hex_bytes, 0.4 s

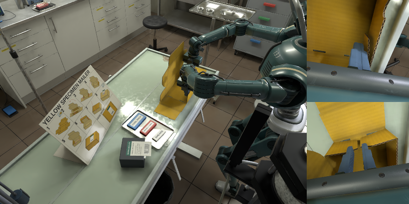R 243 835 1094, -1 100 1, 84 1 -54, 19. L 200 868 913, 9 99 15, 85 0 -52, 0. Base. Camera 909, 0 72 70, 100 0 0

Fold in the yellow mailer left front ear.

7E37ED7FD80B80176BD277E97AA6048518E5786FD5800800800
